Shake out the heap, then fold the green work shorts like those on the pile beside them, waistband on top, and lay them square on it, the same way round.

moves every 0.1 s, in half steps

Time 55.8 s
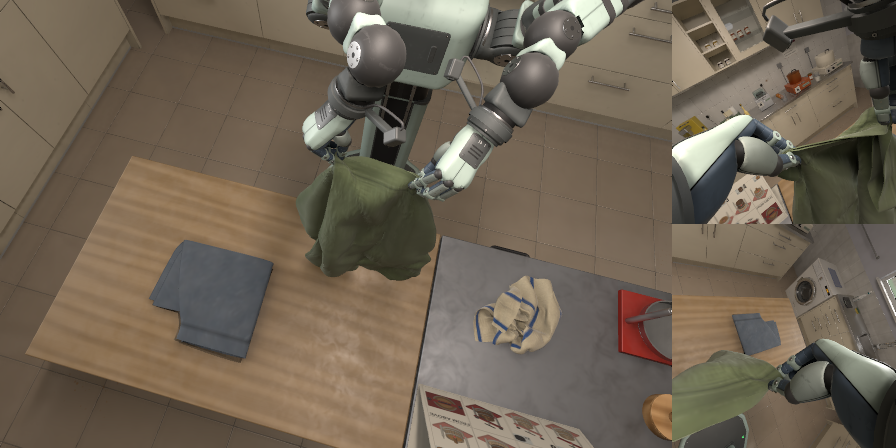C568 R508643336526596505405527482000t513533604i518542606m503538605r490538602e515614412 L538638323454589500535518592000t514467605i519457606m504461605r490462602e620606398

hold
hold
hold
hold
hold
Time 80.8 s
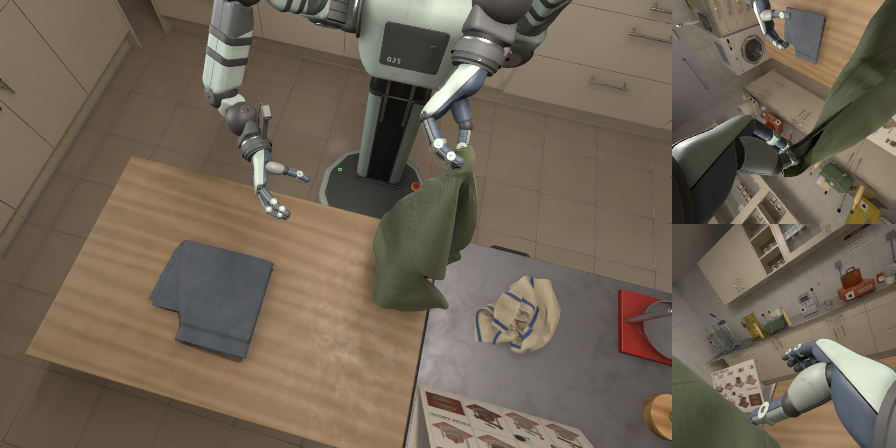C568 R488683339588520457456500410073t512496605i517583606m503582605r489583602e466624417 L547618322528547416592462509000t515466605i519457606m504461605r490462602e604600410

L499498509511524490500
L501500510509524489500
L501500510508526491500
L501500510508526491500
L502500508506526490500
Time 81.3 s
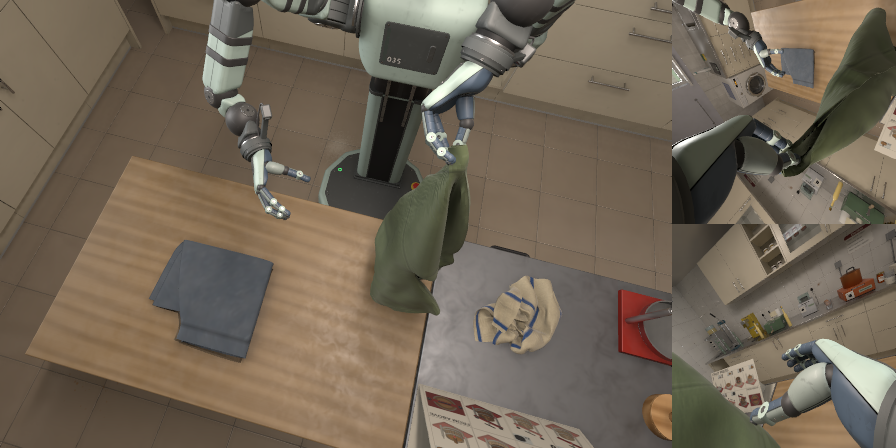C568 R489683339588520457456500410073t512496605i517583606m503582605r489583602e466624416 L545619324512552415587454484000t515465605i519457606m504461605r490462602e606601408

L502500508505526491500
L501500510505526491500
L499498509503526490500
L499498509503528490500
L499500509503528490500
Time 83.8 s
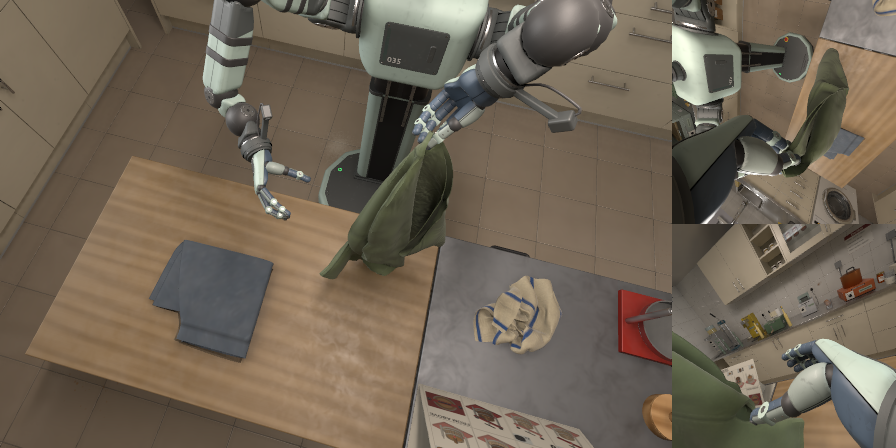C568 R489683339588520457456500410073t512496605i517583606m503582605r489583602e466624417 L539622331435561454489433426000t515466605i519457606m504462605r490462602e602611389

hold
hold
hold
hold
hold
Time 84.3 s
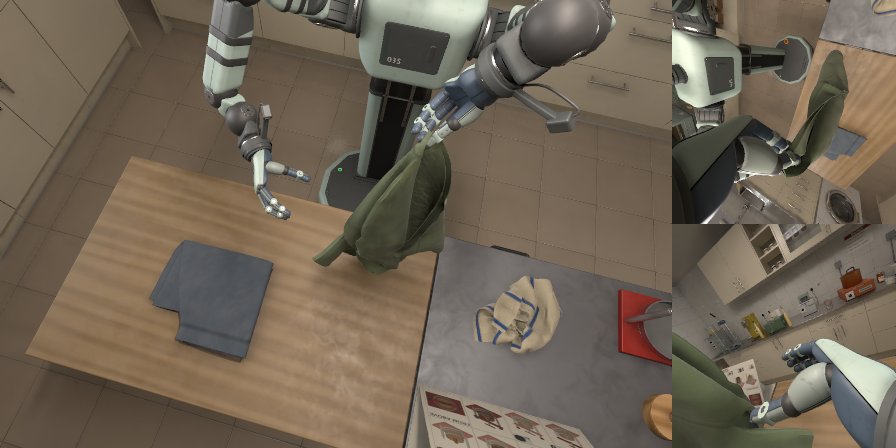C568 R489683339588520457456500410073t512496605i517583606m503582605r489583602e466624417 L539621332435561455489433426000t515466605i519457606m504462605r490462602e601612389

hold
hold
hold
hold
hold
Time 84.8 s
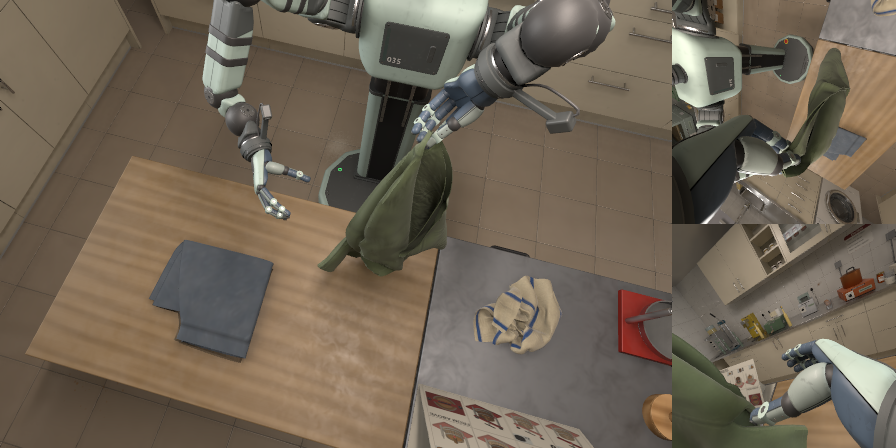C568 R488683339588520457456500410073t512496605i517583606m503582605r489583602e466624417 L539621332435561455489433426000t515466605i519457606m504462605r490462602e601612389

hold
hold
hold
hold
hold
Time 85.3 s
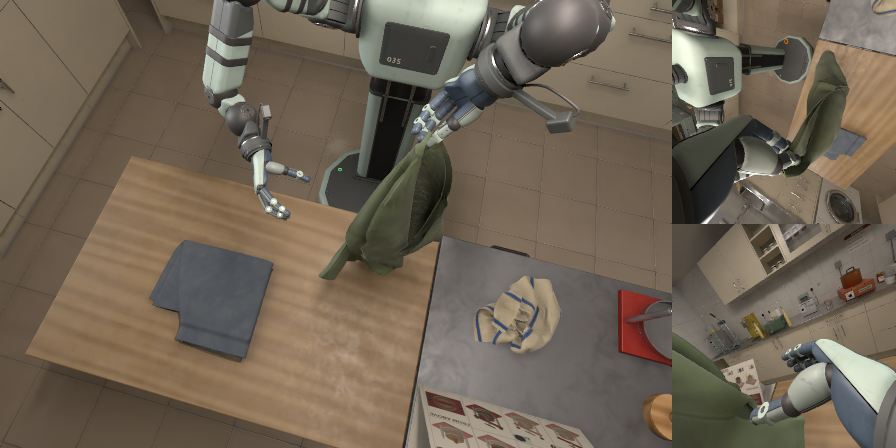C568 R488683339588520457456500410073t512496605i517583606m503582605r489583602e466624417 L539621332435561455489433426000t515466605i519457606m504462605r490462602e601612389

hold
hold
hold
hold
hold
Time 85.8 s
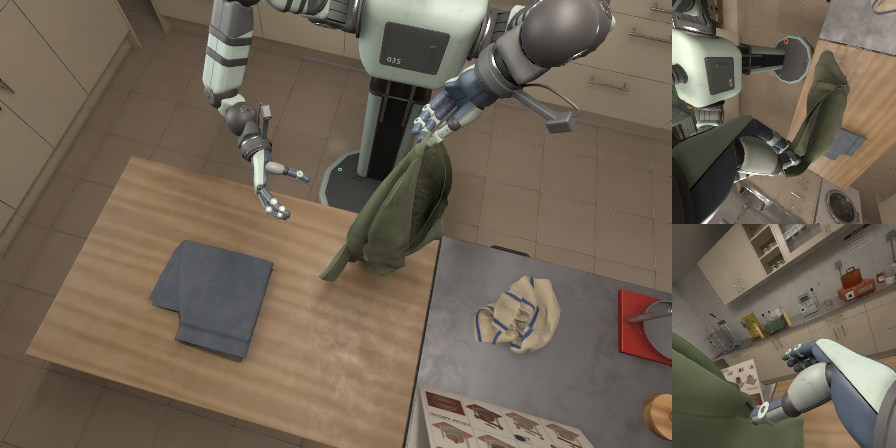C568 R488683339588520457456500410073t512496605i517583606m503582605r489583602e466624417 L539621332435561455489433426000t515466605i519457606m504462605r490462602e601612389

hold
hold
hold
hold
hold
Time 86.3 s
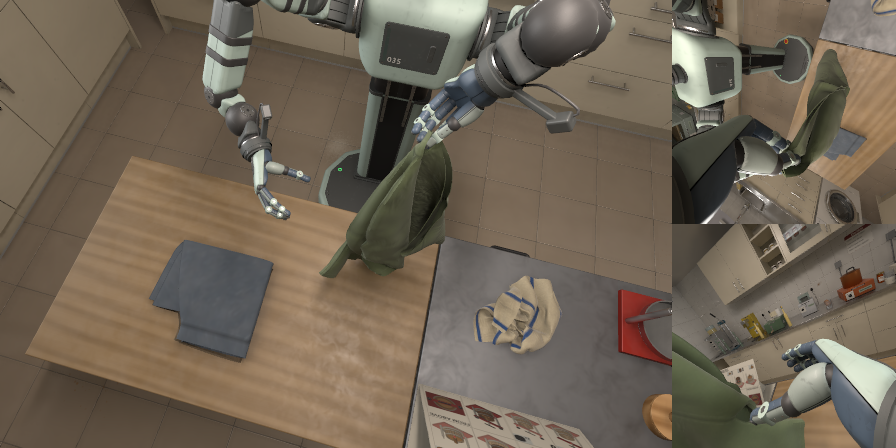C568 R488683339588520457456500410073t512496605i517583606m503582605r489583602e466624417 L539621332435561455489433426000t515466605i519457606m504462605r490462602e601612389

hold
hold
hold
hold
hold
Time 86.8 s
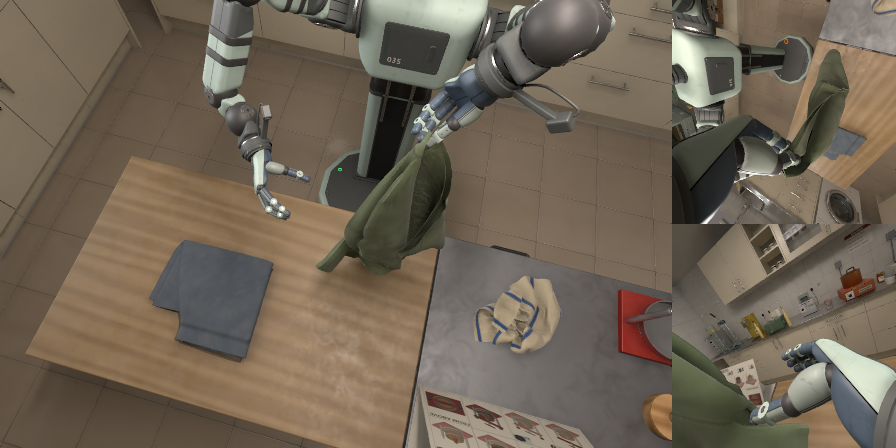C568 R488683339588520457456500410073t512496605i517583606m503582605r489583602e466624417 L539621332435561455489433426000t515466605i519457606m504462605r490462602e601612389

hold
hold
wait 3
R503498502498498499500t500499500i500501500
R506504494498494499500t500503500i500497500m500496500r500497500 L502498508499496502500
R507510485500488500500t500507500i500493500m500493500r500494500e484526488 L499498509501490503500
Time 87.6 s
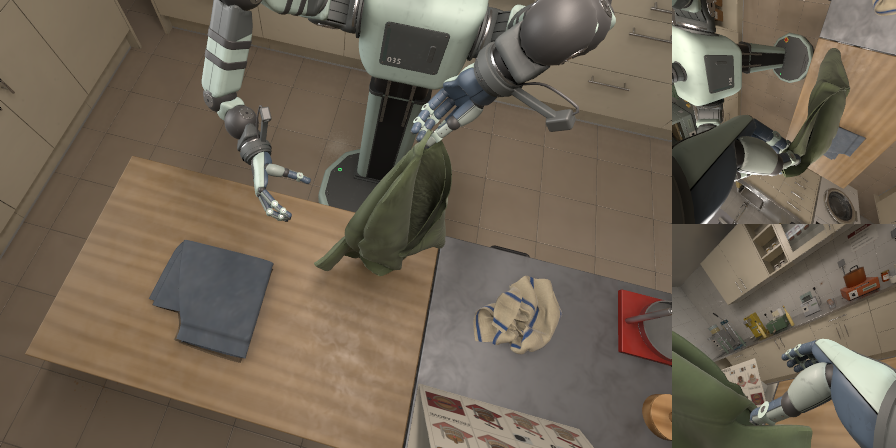C568 R489684337590519460459500409070t513498605i517581606m503580605r489582602e466625416 L539621332436561453491433426000t515466605i519457606m504462605r490462602e602611389

R509512482500486500500t500510500i500490500m500490500r500491500e478530489 L498496511501488503500
R509510482500486500500t500509500i500491500m500495500r500495500e482532487 L497496512501488503500
R509510482500486500500t500503500i500497500m500495500r500496500 L499496513501488503500
R509510482500486500500t500503500i500497500r500496500 L500496512501488503500
R509510482498486499500t500508500i500497500m500497500 L501496510501488503500
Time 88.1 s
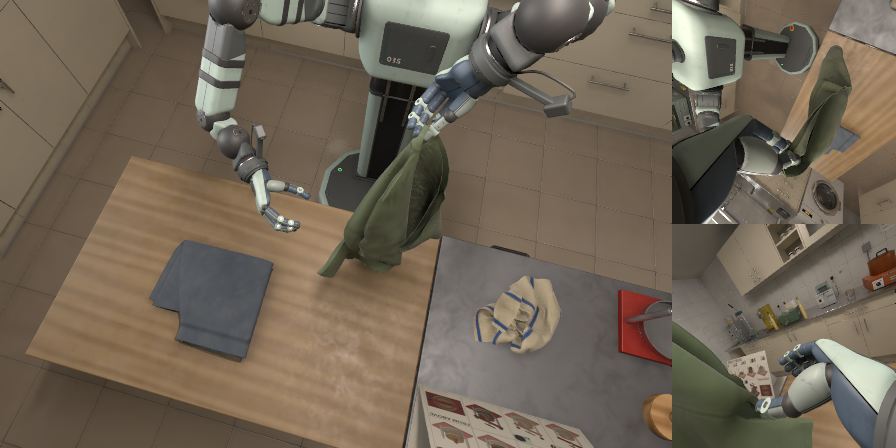C568 R491687332594519473472500404052t513507605i517572606m503571605r489573602e462633412 L538621334440560446501434425000t515466605i519457606m504462605r490462602e604608393

R509512482499486497500t500499500i500501500m500499500r500499500 L501498510501488503500
R510512483501486498500t500499500i500501500r500499500 L498498511502488504500
R510510483500486500500t500498500i501500500e493538484 L497496512503488502500
R510510483500486500500i500499500e489542487 L499496513502488501500
R509512482500488500500e490546485 L499494513501490503500
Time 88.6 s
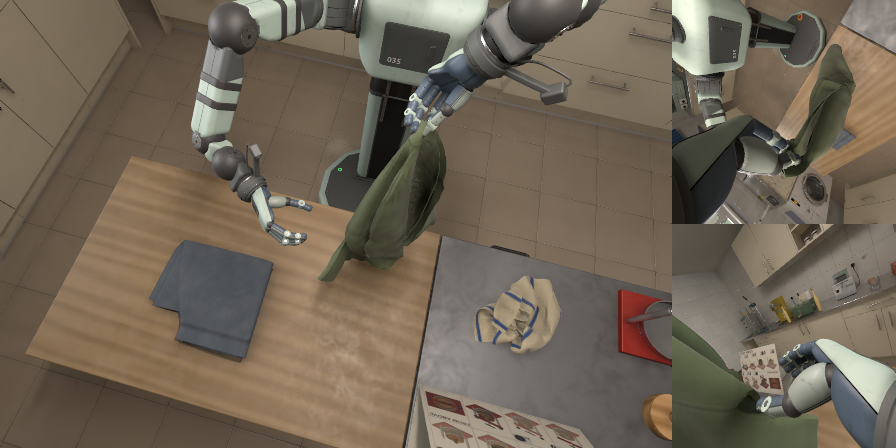C568 R493691327597518486486500401050t513508605i518571606m503570605r489571602e460643407 L537621336446560441511436424000t515466605i519456606m504462605r490462602e606606397

R509510482500486500500e493550484 L498494511501488503500
R509510482498486499500e495554485 L500496507501488503500
R511510481498486499500e497560482 L501498505
R511512481500486500500e501562482 L503498507
R511510481500486500500e506568483
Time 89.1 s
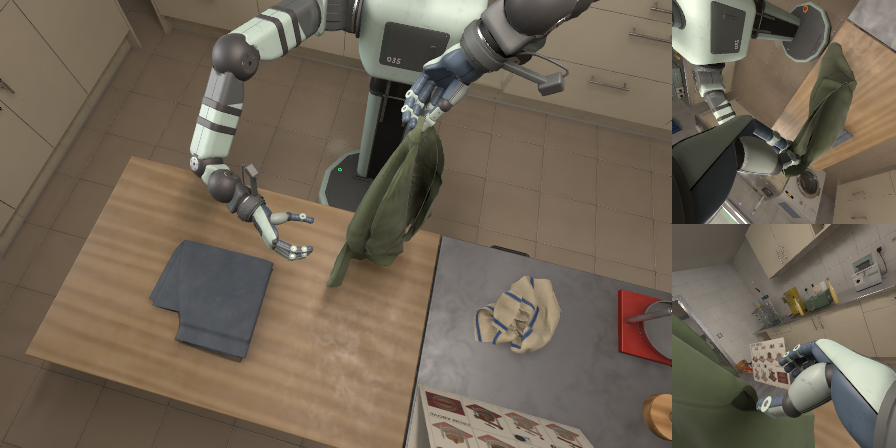C568 R495694321598517500500500400050t513508605i517571606m503570605r489571602e459657403 L536620337449559438517436425000t515466605i519456606m504462605r490462602e606605399

R509510485500488500500e505570484
R506506494e505544489
Re505522496 Le496504491
Le498500492
R504496505
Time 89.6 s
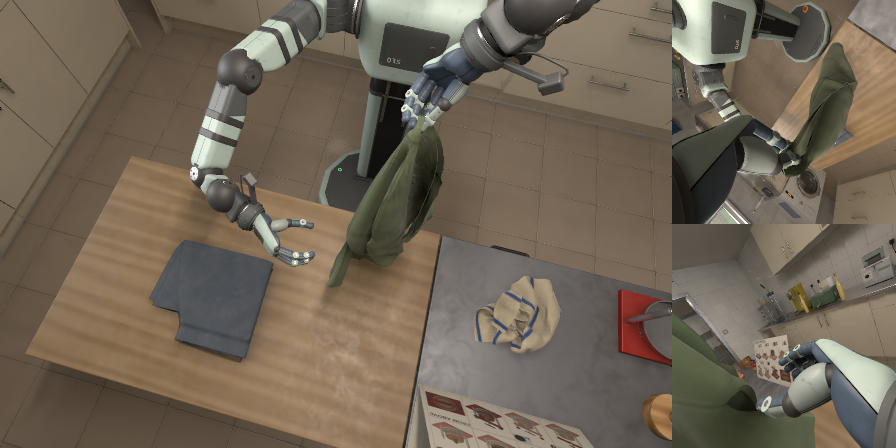C568 R495695319598517503503500400050t513508605i517571606m503570605r489571602e459665401 L536620337449559438517436425000t515466605i519456606m504462605r490462602e606605399

hold
hold
hold
hold
R504496505
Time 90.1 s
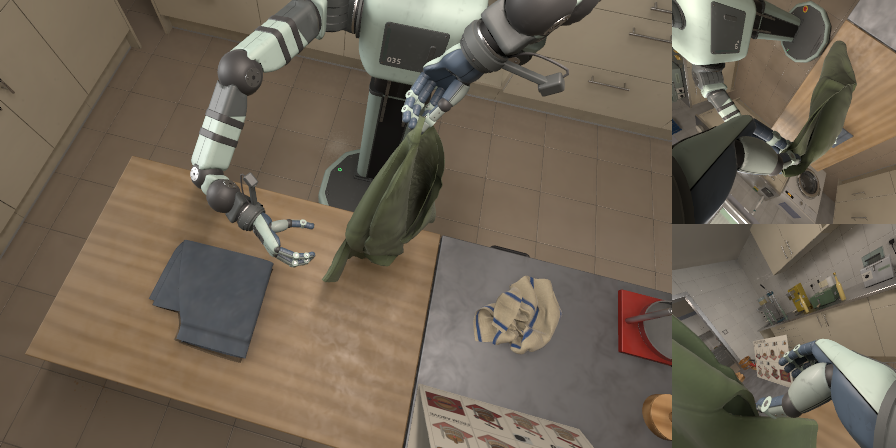C568 R495696319598517503503500400050t513508605i517571606m503570605r489571602e460666401 L536620337449559438517436425000t515465605i519456606m504462605r490462602e606605399

hold
hold
hold
hold
hold
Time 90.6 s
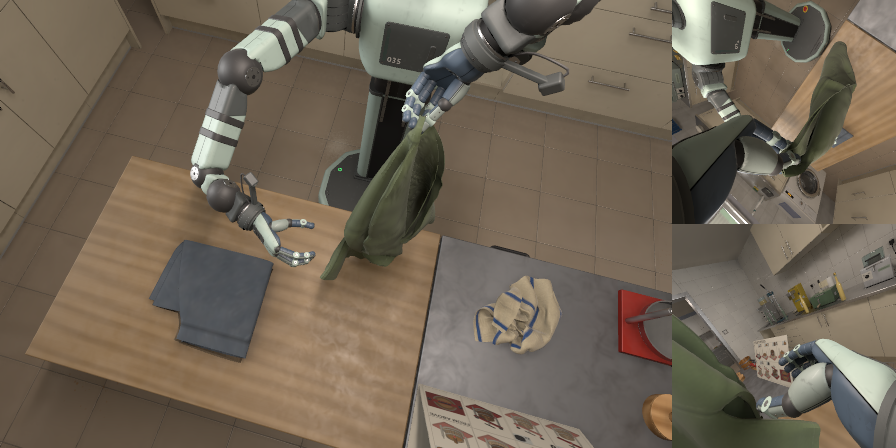C568 R495695319598517503503500400050t513508605i517571606m503570605r489571602e460665401 L536620337449559438517436425000t515465605i519456606m504462605r490462602e606605399

hold
hold
hold
hold
hold
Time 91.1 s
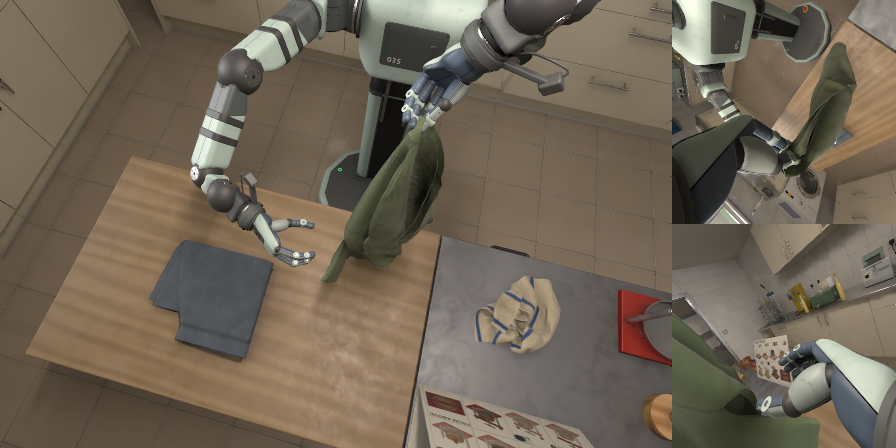C568 R495695319598517503503500400050t513508605i517571606m503570605r489571602e460665401 L536620337449559438517436425000t515465605i519456606m504462605r490462602e606605399

hold
hold
hold
hold
hold
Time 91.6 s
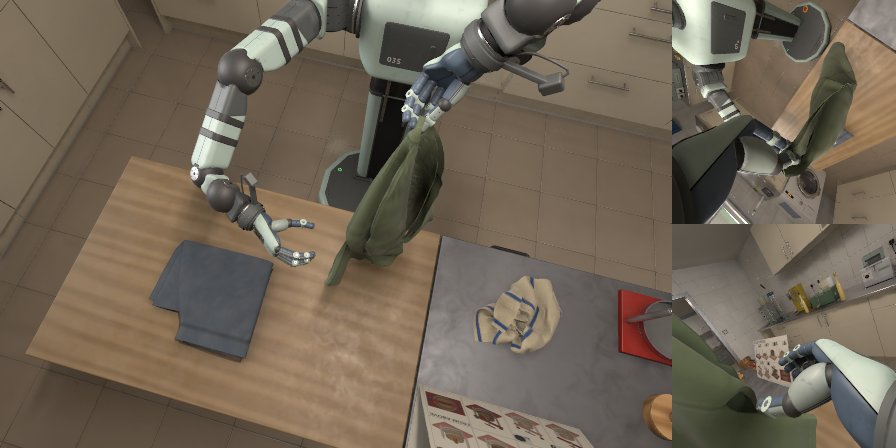C568 R495695319598517503503500400050t513508605i517571606m503570605r489571602e460665401 L536620337449559438517436425000t515465605i519456606m504462605r490462602e606605399

hold
hold
hold
hold
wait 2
L503498502502496501500
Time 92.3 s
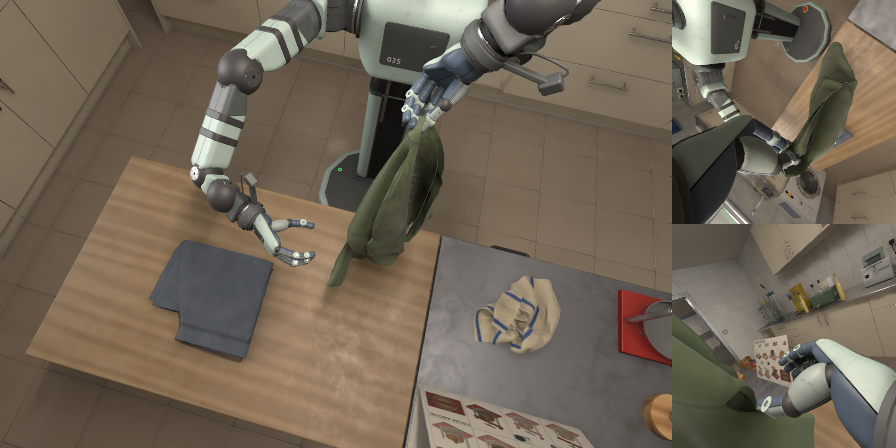C568 R495695319598517503503500400050t513508605i517571606m503570605r489571602e460665401 L536620337449559438517436425000t515465605i519456606m504462605r490462602e606605399

L504498498503486507500
L503498495507476511500
L504496493511472513500
L505496491511470516500
L505498491511470516500
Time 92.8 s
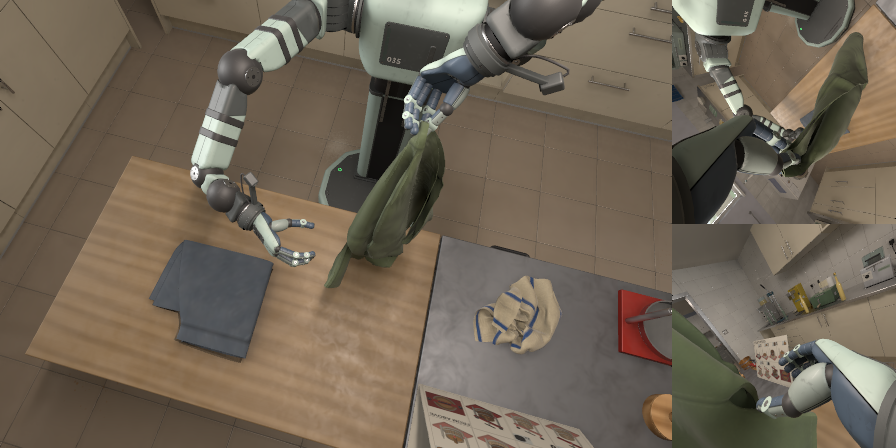C568 R495695319598517503503500400050t513508605i517571606m503570605r489571602e460665401 L536620334457560433539445426000t515465605i519456606m504462605r490462602e609604399

L504498493512470514500
L502496492512472514500
R504498505 L502496492512472514500
L504496493512472514500
L504496493512472514500
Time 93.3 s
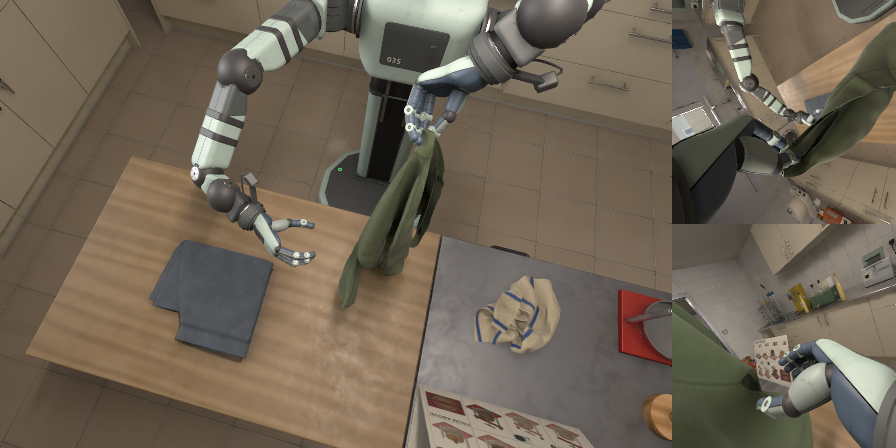C568 R496695319598517503503500400050t513508605i517571606m503570605r489571602e460665401 L537620331467563430565461435000t515465605i519456606m504462605r490462602e611604399

R504496505 L504496493512472514500
L503496490514472516500
L502496492514472516500
L502496492516474517500
L503496495517474515500
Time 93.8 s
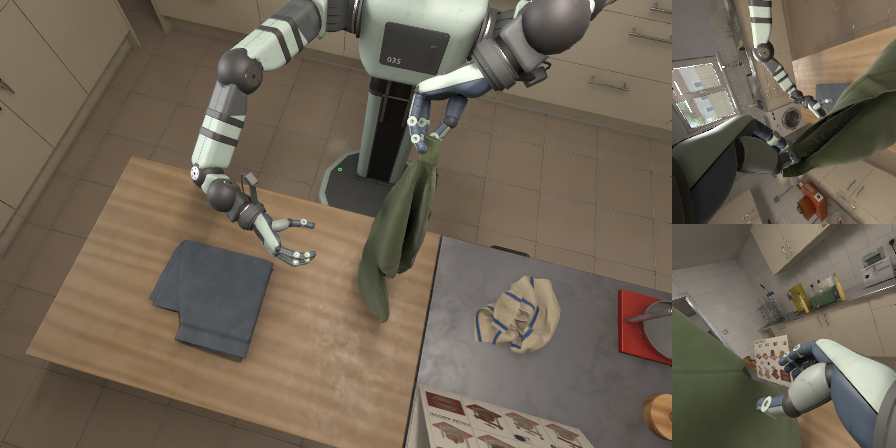C568 R496695319598517503503500400050t513508605i517571606m503570605r489571602e460665401 L537619328477569431585480451000t516465605i519456606m504463605r490462602e613605399

L504496493517474515500
L503496495517476515500
L503496495519476514500
L505496496521476512500
L502496497522476514500
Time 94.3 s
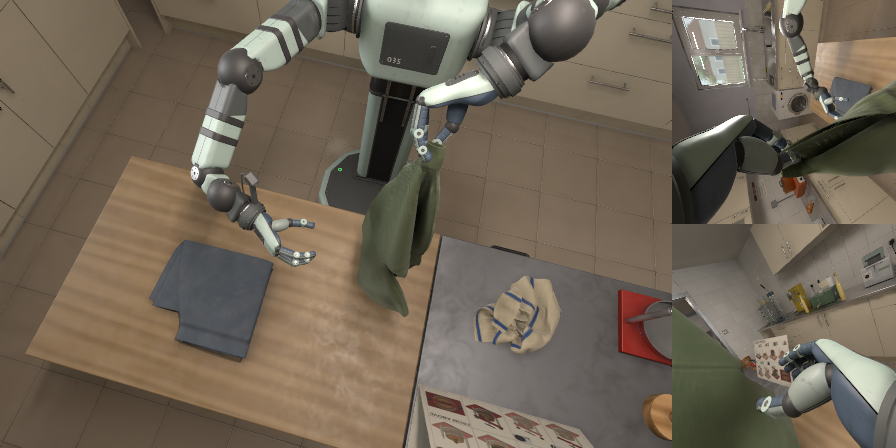C568 R496695319598517503503500400050t513508605i517571606m503570605r489571602e460665401 L538619326483578440596499471000t516465604i519456606m504463604r490462602e614606397

L501496498522478514500
L503498499523478512500
L503496499524478510500
L503496499524478510500
L502498501524480510500
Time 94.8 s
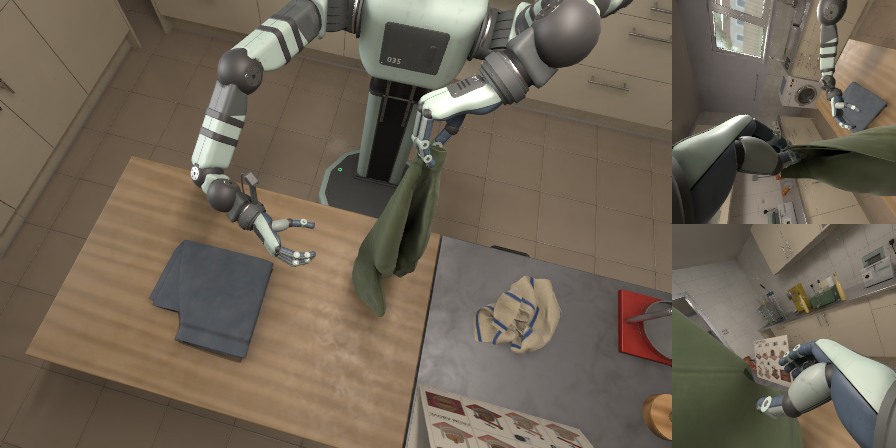C568 R496695319598517503503500400050t513508605i517571606m503570605r489571602e460665401 L537619325485589456599514494000t516465604i519456606m504464604r490462602e612607394

L502496501526480511500
L503496499525478513500
L504498500524478510500
L504496500524478510500
L503496499524480510500
